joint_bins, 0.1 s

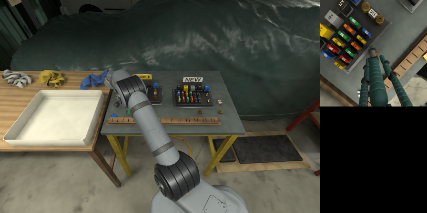R joints -52 20 61 63 -47 60 40, 667 301 45, 34 -26 -90, -13 -96 23, 41. Torso joints 783. Base. Head 0 49. Camera 18 169 754, 66 0 -75, 0 -100 0

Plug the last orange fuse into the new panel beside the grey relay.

129 129 129 129 132 122 127 82 128 128 128 128 128 128
